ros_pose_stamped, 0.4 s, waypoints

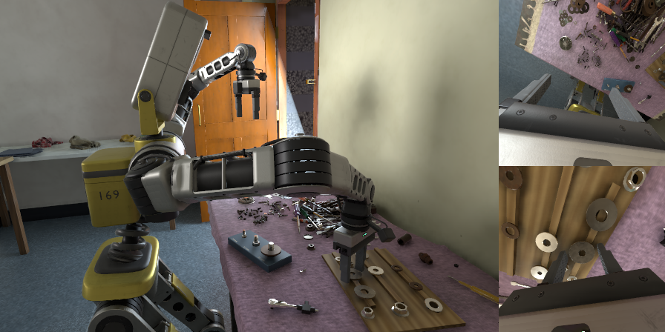R 487 -224 27, -1 0 -100, -87 -50 1, 56. L 340 271 373, 0 0 -100, 31 -95 0, 110. Base. Camera 119 -818 472, 19 95 -25, 98 -21 -4
right_pose: {position: {x: 0.4866, y: -0.2237, z: 0.0267}, orientation: {x: 0.866, y: -0.499, z: -0.002, w: 0.002}}
right_gripper: {position: 0.0564}
left_pose: {position: {x: 0.3397, y: 0.2708, z: 0.3727}, orientation: {x: -0.988, y: -0.156, z: 0.002, w: 0.001}}
left_gripper: {position: 0.1100}
base: {forward: 0.0000, left: 0.0000, turn_left: 0.000}

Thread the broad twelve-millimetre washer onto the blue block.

right_pose: {position: {x: 0.4866, y: -0.2237, z: 0.0267}, orientation: {x: 0.866, y: -0.499, z: 0.000, w: 0.000}}
right_gripper: {position: 0.0048}
base: {forward: -0.0002, left: 0.0000, turn_left: 0.000}
